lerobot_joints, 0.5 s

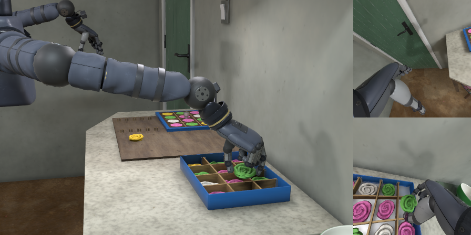R joints 88 73 -102 63 89 -40 29, 596 -619 78, 10 16 -98, 85 -52 0, 32, tips 15 13 125, 15 77 125, 6 45 63, -10 42 56, -22 41 51. L joints 67 107 -47 126 80 -79 51, 380 479 265, 0 0 -100, -88 -48 0, 96, tips 15 12 123, 21 -106 124, 4 -106 125, -13 -107 122, -28 -104 102. Torso joints 640. Base. Camera 148 -1454 436, 31 92 -24, 95 -32 0
{"right_j1.pos": 87.9, "right_j2.pos": 72.7, "right_j3.pos": -101.9, "right_j4.pos": 63.1, "right_j5.pos": 88.5, "right_j6.pos": -39.7, "right_j7.pos": 28.9, "right_grip.pos": 34, "right_thumb_x.pos": 14.8, "right_thumb_y.pos": 13.4, "right_thumb_z.pos": 124.5, "right_index_x.pos": 14.7, "right_index_y.pos": 76.5, "right_index_z.pos": 125.3, "right_middle_x.pos": 6.4, "right_middle_y.pos": 44.8, "right_middle_z.pos": 62.8, "right_ring_x.pos": -9.7, "right_ring_y.pos": 42.3, "right_ring_z.pos": 55.9, "right_little_x.pos": -22.2, "right_little_y.pos": 41.4, "right_little_z.pos": 50.6, "left_j1.pos": 67.0, "left_j2.pos": 107.5, "left_j3.pos": -46.9, "left_j4.pos": 126.0, "left_j5.pos": 79.6, "left_j6.pos": -79.1, "left_j7.pos": 51.3, "left_grip.pos": 100, "left_thumb_x.pos": 15.1, "left_thumb_y.pos": 12.0, "left_thumb_z.pos": 123.1, "left_index_x.pos": 21.1, "left_index_y.pos": -105.7, "left_index_z.pos": 124.2, "left_middle_x.pos": 4.0, "left_middle_y.pos": -106.2, "left_middle_z.pos": 125.3, "left_ring_x.pos": -12.5, "left_ring_y.pos": -106.9, "left_ring_z.pos": 121.5, "left_little_x.pos": -28.1, "left_little_y.pos": -104.4, "left_little_z.pos": 102.2, "t1.pos": 640.3, "forward.pos": 0.0, "left.pos": 0.0, "turn_left.pos": 0.0}

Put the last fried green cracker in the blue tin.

{"right_j1.pos": 89.0, "right_j2.pos": 72.6, "right_j3.pos": -104.3, "right_j4.pos": 61.4, "right_j5.pos": 91.5, "right_j6.pos": -38.2, "right_j7.pos": 26.3, "right_grip.pos": 17, "right_thumb_x.pos": 15.2, "right_thumb_y.pos": 25.9, "right_thumb_z.pos": 123.3, "right_index_x.pos": 16.1, "right_index_y.pos": 64.8, "right_index_z.pos": 123.8, "right_middle_x.pos": 6.5, "right_middle_y.pos": 44.8, "right_middle_z.pos": 62.7, "right_ring_x.pos": -9.8, "right_ring_y.pos": 42.1, "right_ring_z.pos": 56.2, "right_little_x.pos": -21.9, "right_little_y.pos": 41.5, "right_little_z.pos": 50.5, "left_j1.pos": 67.0, "left_j2.pos": 107.4, "left_j3.pos": -46.8, "left_j4.pos": 125.9, "left_j5.pos": 79.7, "left_j6.pos": -79.2, "left_j7.pos": 51.3, "left_grip.pos": 100, "left_thumb_x.pos": 15.1, "left_thumb_y.pos": 12.0, "left_thumb_z.pos": 123.1, "left_index_x.pos": 21.1, "left_index_y.pos": -105.7, "left_index_z.pos": 124.2, "left_middle_x.pos": 4.0, "left_middle_y.pos": -106.2, "left_middle_z.pos": 125.3, "left_ring_x.pos": -12.5, "left_ring_y.pos": -106.9, "left_ring_z.pos": 121.5, "left_little_x.pos": -28.1, "left_little_y.pos": -104.4, "left_little_z.pos": 102.2, "t1.pos": 639.9, "forward.pos": 0.0, "left.pos": 0.0, "turn_left.pos": 0.0}
